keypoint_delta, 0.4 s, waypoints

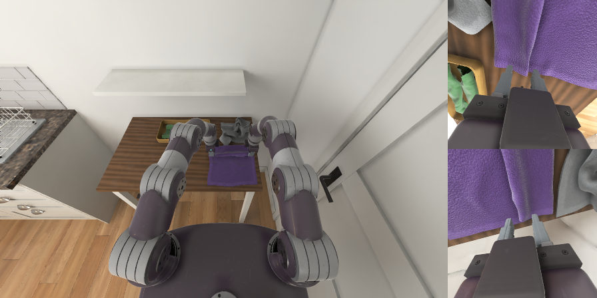R 160 784 592, 0 98 18, -1 -18 98, 40. L -72 785 592, 1 99 17, 1 17 -99, 41. Base. Head 0 52. Camera 845, 0 79 61, 100 0 0

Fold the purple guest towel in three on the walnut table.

R501488504498500500498500500 L500488503499500502501500502 B500499500
